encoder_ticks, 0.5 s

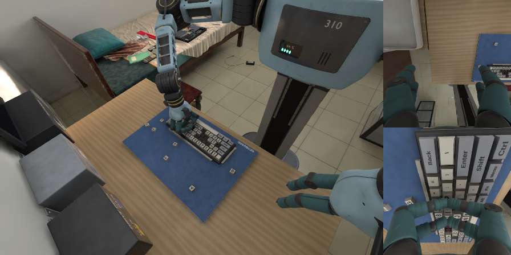R joints 89 69 -113 113 -89 58 42, 410 -241 34, 0 26 -97, -100 1 0, 0, tips 19 -6 109, 19 6 109, -19 6 109, -19 -6 109. L joints 113 40 -99 82 -73 99 -48, 524 211 296, 0 0 -100, 0 -100 0, 112, tips 19 66 131, 19 -66 131, -19 -66 131, -19 66 131. Torso joints 690. Base. Camera 682 110 606, -40 -47 -79, -68 73 -9
3062,2830,763,3339,1040,2706,2527,0,19,-6,109,19,6,109,-19,6,109,-19,-6,109,3337,2506,925,2985,1214,3172,1503,112,19,66,131,19,-66,131,-19,-66,131,-19,66,131,690,0,0,2048

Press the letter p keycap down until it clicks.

3043,2819,757,3321,1034,2687,2521,0,19,-2,107,19,0,105,-19,-1,105,-19,1,105,3335,2500,925,2977,1214,3172,1500,112,19,66,131,19,-66,131,-19,-66,131,-19,66,131,689,0,0,2048
